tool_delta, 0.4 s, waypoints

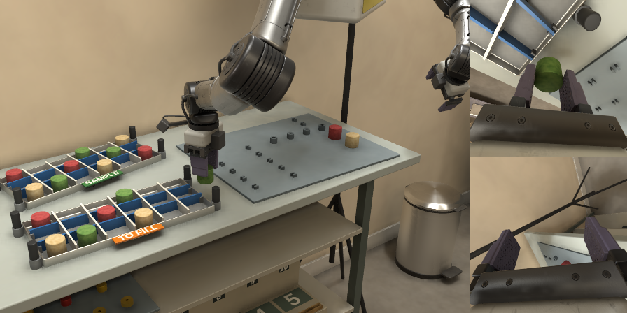R 585 485 1508, -7 69 72, 23 71 -67, 94. L -72 561 1168, 0 100 0, 45 0 89, 37. Base. Camera 644, 0 42 91, 100 0 0

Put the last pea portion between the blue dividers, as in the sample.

R500500500 L558417505500500500496
